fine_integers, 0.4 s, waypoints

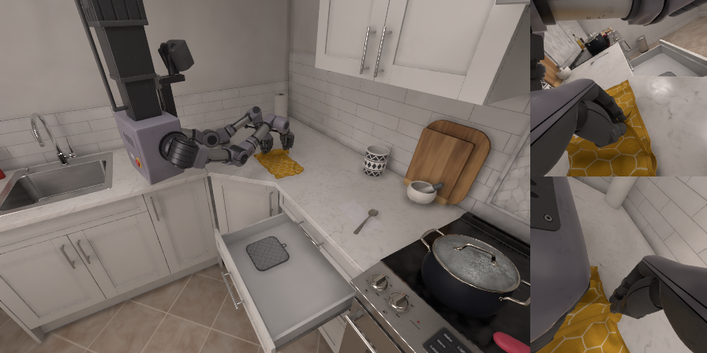R 729 -93 363, 0 0 -100, 90 44 0, 0, tips 13 40 125, 21 51 126, 5 48 125, -11 47 122, -28 48 109. L 600 -42 362, -13 -10 -99, 10 99 -11, 0, tips 16 -44 122, 21 -57 125, 5 -54 125, -11 -51 122, -29 -52 109. Base. Camera -295 -1085 1052, 55 64 -53, 75 -67 -3
72939,-9283,36289,-16554,-26691,-19,0,1325,4027,12545,2072,5096,12580,500,4765,12496,-1075,4708,12164,-2831,4826,10946,60011,-4161,36199,-1625,-30055,1605,0,1555,-4396,12194,2132,-5712,12527,500,-5434,12454,-1107,-5067,12192,-2918,-5240,10948,0,0,0

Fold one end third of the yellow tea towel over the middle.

72841,-9574,35404,-16562,-26682,-11,34,1710,6471,11593,1963,3690,12044,500,4276,12235,-1110,4696,12164,-2850,4817,10946,59789,-4768,35478,-1295,-30025,2306,0,1750,-5627,11677,2037,-4652,12104,500,-5115,12317,-1120,-5105,12193,-2955,-5316,10949,-1,-3,1
